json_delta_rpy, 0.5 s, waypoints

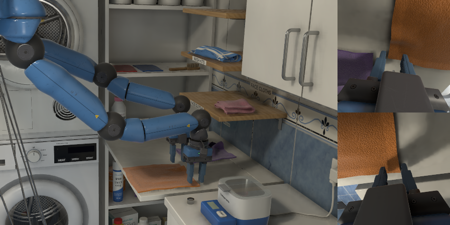R 654 -237 27, -3 1 -100, 100 -4 -3, 34. L 663 -40 34, -1 1 -100, -100 4 1, 35. Base. Camera -9 -1657 677, 35 90 -25, 94 -35 3

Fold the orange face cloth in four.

{"right": {"position": {"x": 0.3, "y": 0.0, "z": -5.5}}, "left": {"position": {"x": -0.9, "y": 0.1, "z": -4.5}}, "base": {"forward": -0.6, "left": -0.2, "turn_left": 0.0}}
